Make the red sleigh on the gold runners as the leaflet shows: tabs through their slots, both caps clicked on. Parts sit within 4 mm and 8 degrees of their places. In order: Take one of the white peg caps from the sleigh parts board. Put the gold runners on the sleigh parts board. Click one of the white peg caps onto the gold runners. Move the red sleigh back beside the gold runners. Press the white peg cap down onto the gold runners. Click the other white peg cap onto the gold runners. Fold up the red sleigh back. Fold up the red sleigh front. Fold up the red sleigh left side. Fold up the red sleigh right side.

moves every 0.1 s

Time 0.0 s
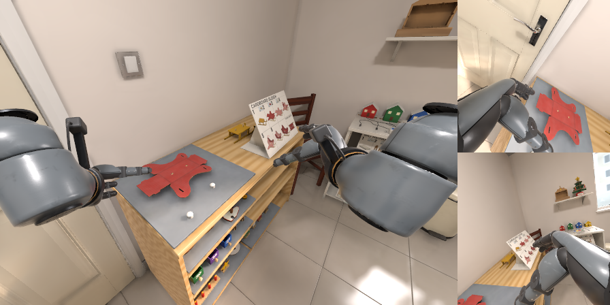C531 R539550339455554571569471566096t517487622i529606624m506607625r482607621e624553259 L439567334535551578591463483096t517513622i529394623m506393625r482393621e376538240 E504532

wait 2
Rr501490501
Rr504458495
Rr505437468
Rr504449448
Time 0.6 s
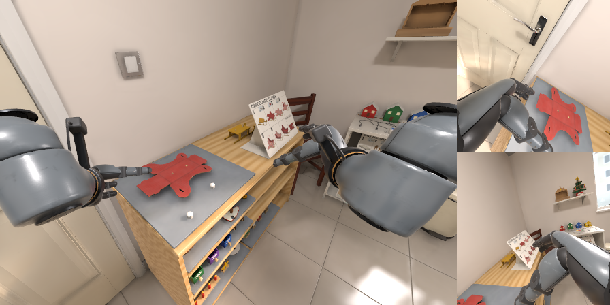C531 R539550339455554571569471566096t517487622i529606624m506607625r486563614e624553259 L439567334535551578591463483096t517513622i529394623m506393625r482393621e376538240 E504532

Rr501477454
hold
Rr500500492
hold
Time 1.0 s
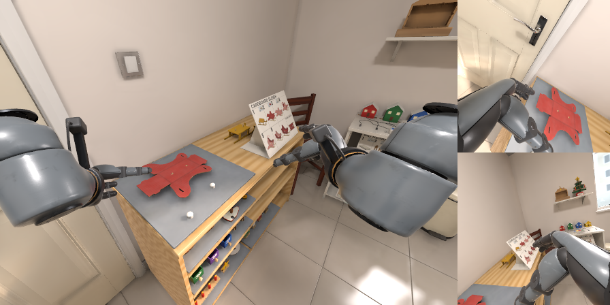C531 R539550339455554571569471566096t517487622i529606624m506607625r487540568e624553259 L439567334535551578591463483096t517513622i529394623m506393625r482393621e376538240 E504532

Rr500500499
Lr501511501
Lr504542495
Lr505563468
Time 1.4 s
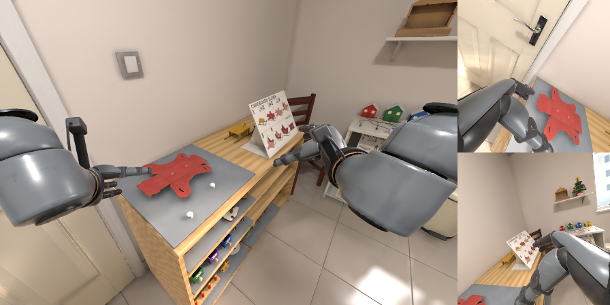C531 R539550339455554571569471566096t517487622i529606624m506607625r487540567e624553259 L439567334535551578591463483096t517513622i529394623m506393625r485422620e376538240 E504532

Lr504551450
Lr501524457
hold
Lr500501493
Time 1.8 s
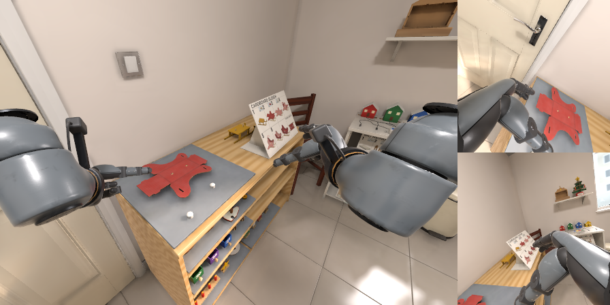C531 R539550339455554571569471566096t517487622i529606624m506607625r487540567e624553259 L439567334535551578591463483096t517513622i529394623m506393625r487461571e376538240 E504532

Rt500501500 Lm500501500r500499495
R498502502499500499500t500506502i499494501m500494500 L499502499499500498500t500494502i499506501m500506500
R495505505498499498500t500511502i499489501m500488500 L497505497498500494500t500489502i499511501m500512500
R488510511496497496500t500514502i499489501m500488500 L494509495496499490500t500488501i499511501m500512500
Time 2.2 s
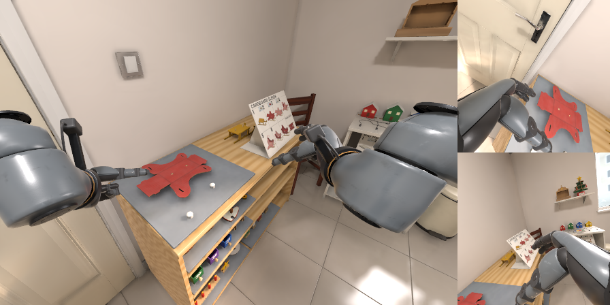C531 R537552341455556569567471568086t517495624i528597625m506598625r487540567e623554261 L438569333538551577589457484086t517505624i528403625m506402625r487460567e375539239 E504532

R481517518493496493500t500511500i499488500m500488500 L492513493494499487500t500489500i499512500m500512500
R475524524491495491500t500509499i499488500m500488500 L490515493493500485500t500490500i499512500m500512500
R471528527490495490500t500508499i499489500m500488500 L490516493493500484500t500488500i499511500m500512500
R470529528489494489500t500512500i499489500m500488500 L490516492493499484500t500487500i499511500m500512500
